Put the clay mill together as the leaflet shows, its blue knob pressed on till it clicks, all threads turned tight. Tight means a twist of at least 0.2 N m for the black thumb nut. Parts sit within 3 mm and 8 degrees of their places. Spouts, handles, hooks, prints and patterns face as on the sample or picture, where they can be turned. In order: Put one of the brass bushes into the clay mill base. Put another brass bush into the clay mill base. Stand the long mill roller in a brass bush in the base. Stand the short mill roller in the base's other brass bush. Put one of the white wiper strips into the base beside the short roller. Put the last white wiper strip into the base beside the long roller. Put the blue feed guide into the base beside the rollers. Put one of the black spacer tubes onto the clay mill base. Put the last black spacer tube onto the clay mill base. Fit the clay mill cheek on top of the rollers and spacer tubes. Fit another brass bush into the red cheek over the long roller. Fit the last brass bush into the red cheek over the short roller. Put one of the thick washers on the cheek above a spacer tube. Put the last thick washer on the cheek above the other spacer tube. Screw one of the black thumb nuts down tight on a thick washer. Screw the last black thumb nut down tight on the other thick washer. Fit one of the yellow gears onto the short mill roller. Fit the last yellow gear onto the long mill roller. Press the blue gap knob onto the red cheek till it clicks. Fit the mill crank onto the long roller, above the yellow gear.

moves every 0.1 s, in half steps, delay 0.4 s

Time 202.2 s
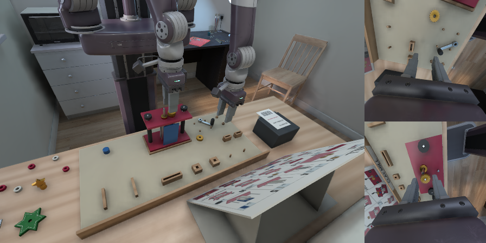C541 R491580363500600499458501591037e456467387 L542603377500600500450500586037e529481402

R413548475500522500500 L452550480
R413548477498522501500 L474542492
R414548479498522501500 L488530499
R416552478499522503500 L496514502
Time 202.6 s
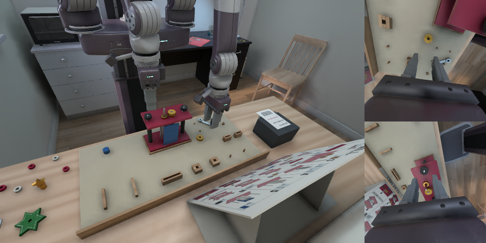C541 R475578358501600500472500596037e447463384 L527607370500600500450500586037e519485396

R420556476499522503500 L498502501
R425564478498520501500
R434570483498518501500
R451570489498512501500
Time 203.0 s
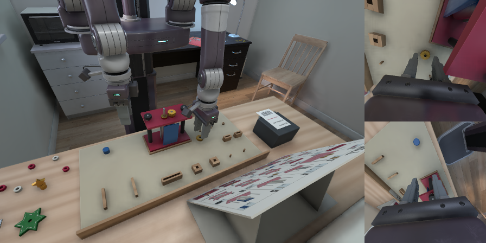C541 R456589352501600500489500599037e440468376 L521616367500600500450500586037e515493392

R471562493498508501500
R484548498
R494532501
R496514502
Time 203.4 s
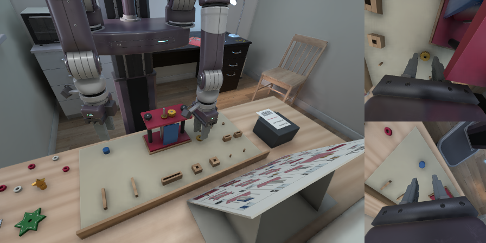C541 R441602347500600500503500600037e433479366 L520617367500600500450500587037e515494391

R499504503
hold
hold
L501504502
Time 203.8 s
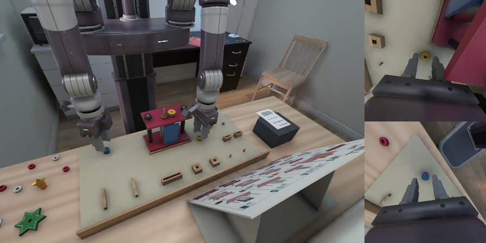C541 R436613346500600500507500600037e431488361 L520617367500600500450500587037e515494391

L501510502
L501518502
L501524502
L501520502
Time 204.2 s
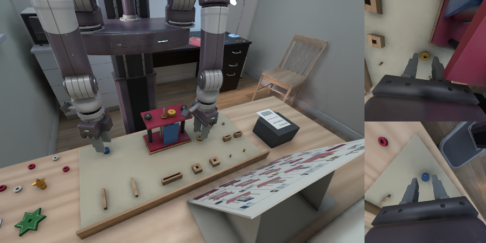C541 R436614346500600499507501600037e431489361 L520617367500600500450500587037e515494391

L501512502
hold
L499500503
hold
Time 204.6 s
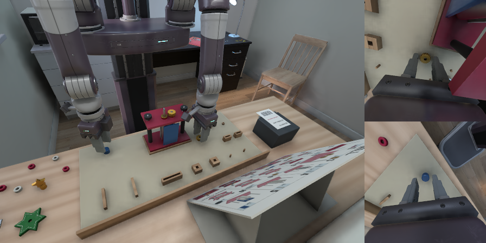C541 R436614346500600499507501600037e431489361 L521621367500600500450500587037e515497391

hold
L501500502500500500463
hold
hold
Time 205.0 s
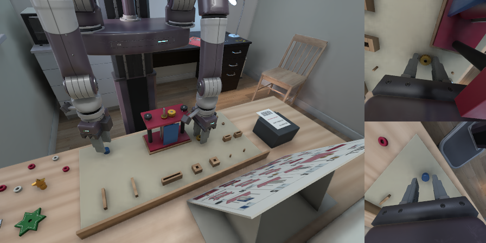C541 R436614346500600499507501600037e431489361 L521622367500600500450500587037e515499390

L499498503
L499496503
L499486503
L499470503
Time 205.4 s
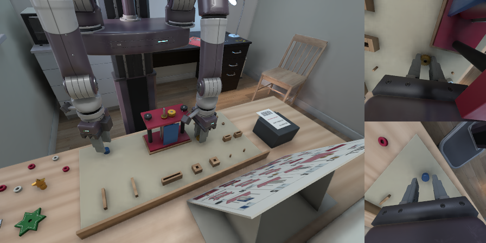C541 R436614346500600499507501600037e431489361 L521623367500600500450500587024e515499390

L501448502
L501426502
L499408503
L495394502
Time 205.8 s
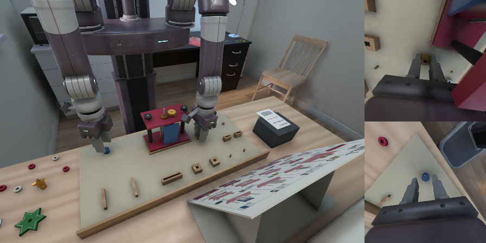C541 R436614346500600499507501600037e431489361 L521621367500600500450500587024e515498390

L482390499
L468392497
L447406493
L429420488
